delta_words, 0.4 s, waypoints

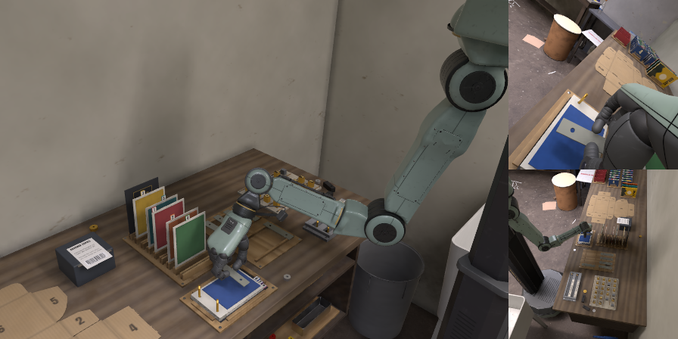R -37 838 947, 1 100 1, -69 1 -72, 8, tips 22 36 129, 24 72 130, 8 54 76, -13 52 68. Base. Camera 899, 2 48 88, 100 -3 0

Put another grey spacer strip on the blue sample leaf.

R left 33 up 4 near 45 tipaway 0 close 8t501506498i501496498m500500500r500500500 B500500500
